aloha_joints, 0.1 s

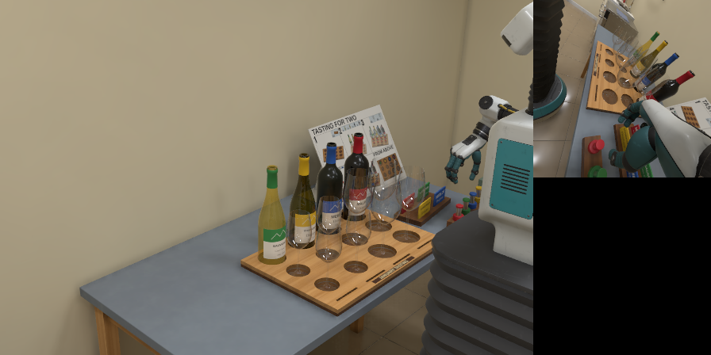R joints 12 66 81 99 -85 -71, 395 -511 180, 0 0 -100, 46 89 0, 49, tips 15 16 124, 23 80 125, 6 80 125, -10 40 66, -21 39 59. Torso joints 403. Base. Camera -493 1298 989, 64 -66 -39, -72 -70 0
[0.204, 1.151, 1.407, 1.734, -1.479, -1.238, 0.51, 0.015, 0.016, 0.124, 0.023, 0.080, 0.125, 0.006, 0.080, 0.125, -0.010, 0.040, 0.066, -0.021, 0.039, 0.059, 0.403, 0.000, 0.000, 0.000]

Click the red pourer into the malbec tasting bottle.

[0.216, 1.053, 1.336, 1.639, -1.476, -1.307, 0.48, 0.015, 0.013, 0.124, 0.024, 0.080, 0.125, 0.006, 0.081, 0.125, -0.010, 0.040, 0.067, -0.021, 0.039, 0.060, 0.403, 0.000, 0.000, 0.000]
